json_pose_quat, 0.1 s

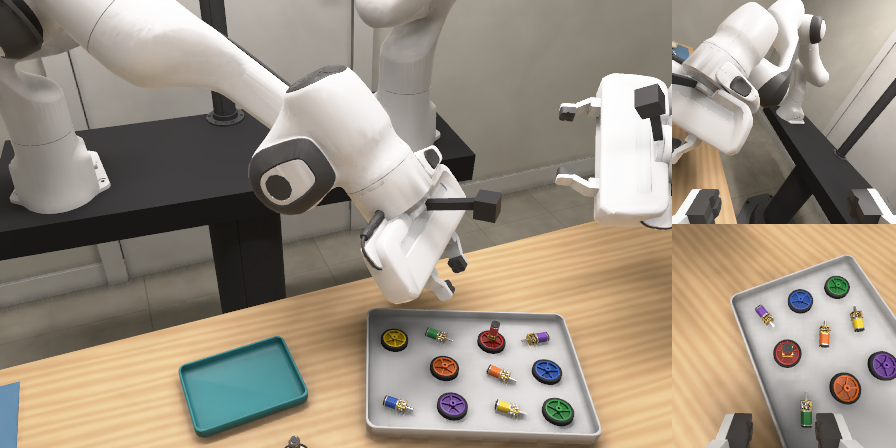R 703 163 91, 43 47 -77, 74 -67 0, 40. L 639 337 207, -49 -87 -2, -78 43 45, 80. Camera 1208 -126 596, -77 22 -60, 28 96 0
{"right": {"position": [0.703, 0.163, 0.091], "rotation": [0.135, -0.860, -0.381, -0.310], "gripper": 0.040}, "left": {"position": [0.639, 0.337, 0.207], "rotation": [0.670, 0.494, -0.515, 0.202], "gripper": 0.080}}

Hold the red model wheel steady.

{"right": {"position": [0.690, 0.152, 0.105], "rotation": [0.136, -0.861, -0.383, -0.305]}}
